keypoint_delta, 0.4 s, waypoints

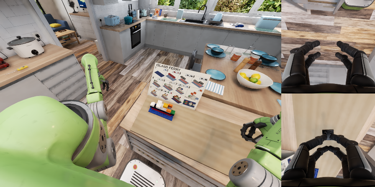R 566 520 159, 0 100 0, -18 0 -98, 6, tips 18 -10 147, 18 13 147, -18 6 145, -18 -5 145. L -295 535 496, 0 100 0, -42 0 -91, 43, tips 18 30 146, 18 -29 146, -18 -30 146, -18 30 147. Base. Camera 681, 0 75 66, 100 0 0

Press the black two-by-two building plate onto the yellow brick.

R395497617499500496498500509t500515493i500479490m500482491r500517491 L499500500499500496503500504t500500500i500500500m500501500r500501500 B500500500
